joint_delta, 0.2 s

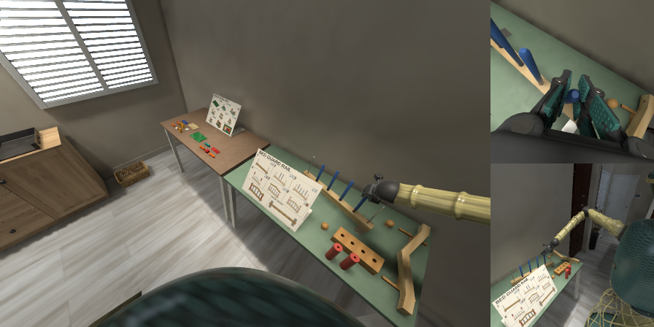R joints 108 54 43 108 -139 -46 -88, 820 -381 206, 62 -12 -77, -19 -98 0, 14. Torso joints 789. Base. Camera 128 28 883, 69 26 -68, 35 -94 0

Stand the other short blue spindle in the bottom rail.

R490496499496489503510486 B500500500
